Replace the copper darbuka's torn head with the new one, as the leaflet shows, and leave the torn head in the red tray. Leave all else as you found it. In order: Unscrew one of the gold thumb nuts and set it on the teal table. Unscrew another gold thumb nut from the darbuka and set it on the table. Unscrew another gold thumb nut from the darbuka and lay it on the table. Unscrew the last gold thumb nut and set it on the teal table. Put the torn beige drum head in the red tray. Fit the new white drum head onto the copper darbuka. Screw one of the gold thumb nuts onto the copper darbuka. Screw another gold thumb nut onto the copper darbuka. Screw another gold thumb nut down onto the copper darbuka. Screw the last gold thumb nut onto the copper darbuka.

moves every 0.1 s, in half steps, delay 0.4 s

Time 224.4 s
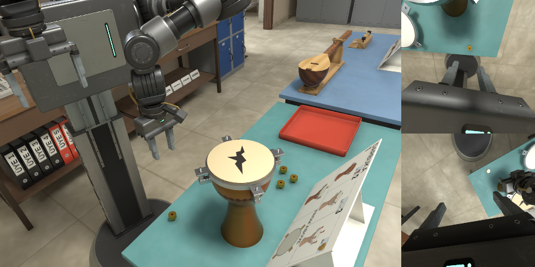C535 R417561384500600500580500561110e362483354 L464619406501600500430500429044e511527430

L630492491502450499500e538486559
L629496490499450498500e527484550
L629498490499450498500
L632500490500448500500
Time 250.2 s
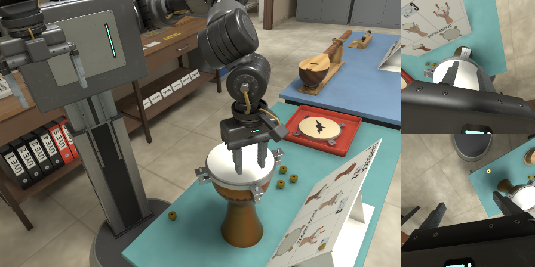C535 R417561384500600500580500560110e362484354 L516608370501600500405501469044e511524431

L387504569501462502500e494484502
L391514568501462502500e486490491
L393528567501464502500e479506478
L399552562502466503500e478532467
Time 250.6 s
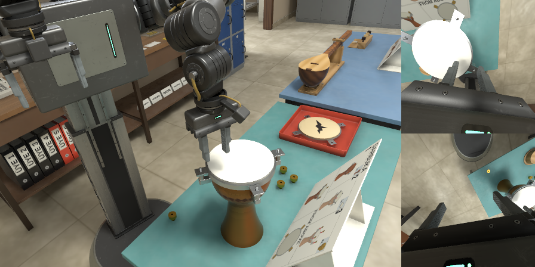C535 R418561384500600500580500560110e362484354 L496606382501600499415501448044e516517437

L410572554501470502500
L431594541501476502500
L448610534501482502500
L468620521501490502500
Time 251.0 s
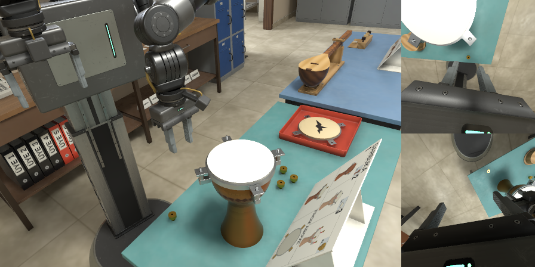C535 R417561384500600500580500560110e362484354 L477608394501600499429501430044e514516436

L484624509
L495628504
L500628503
L501626502
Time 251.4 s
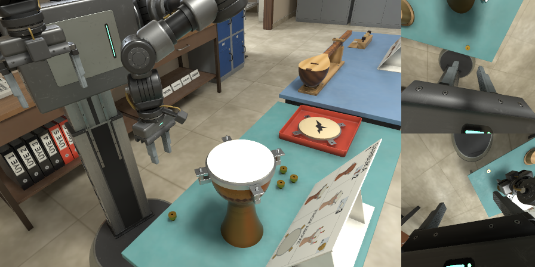C535 R417561384500600500580500560110e361484354 L459627405501600500445501417044e508530427

L500626500
L502620499
L503608500
L503584500
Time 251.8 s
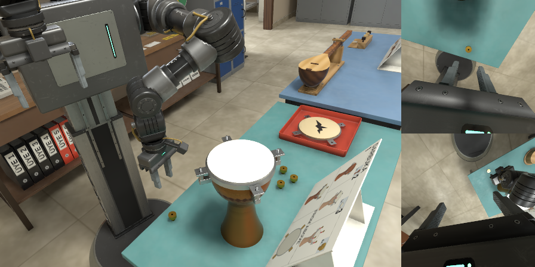C535 R418561384500600500580500560110e362484354 L457652406500600501446501416044e506552423

L502558499
L500530500
hold
hold
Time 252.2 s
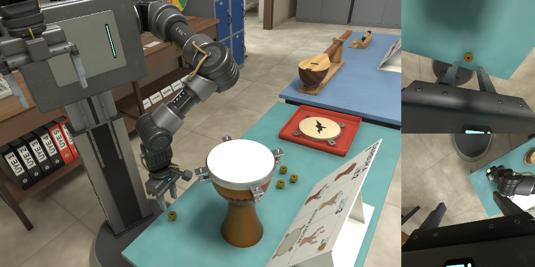C535 R417561384500600500580500560110e361484354 L457674406500600501446501416044e503572425

hold
hold
hold
L502500499500498500500
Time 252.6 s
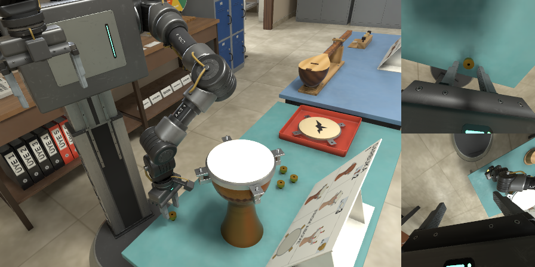C535 R417561384500600500580500560110e361484354 L457685407500600501446501416044e501578426

hold
L502500499
hold
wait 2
L500512500500490500500
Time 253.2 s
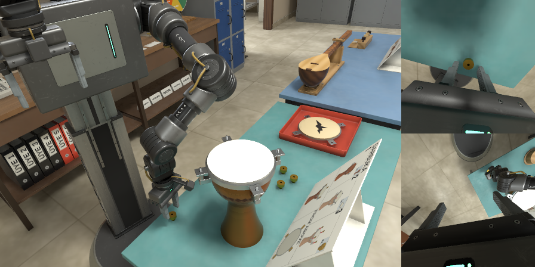C535 R417561384500600500580500560110e361484354 L458685406500600500447501415044e502578426

L500526500500480500500
L500532500500482500500
L500530500
L500518500
hold
L500500500
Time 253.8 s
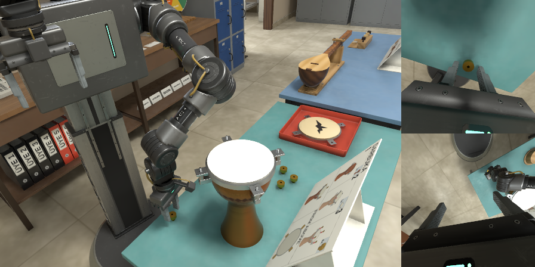C535 R417561384500600500580500560110e361484354 L458687406500600501452501412044e501580427

L500500500500500500477
hold
hold
hold
hold
